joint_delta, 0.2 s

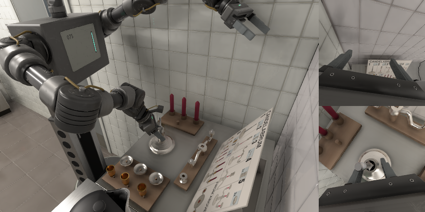R joints 79 26 -109 111 -48 -41 -47, 522 -96 938, 45 25 -86, 48 -88 0, 50. L joints 116 -22 133 31 47 3 46, 845 4 1371, 75 -40 -53, -46 -89 2, 110. Torso joints 855. Camera 742 -690 1507, -29 79 -54, 95 31 -5

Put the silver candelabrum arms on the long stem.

R514501506515479506522500 L501499500502500499500500
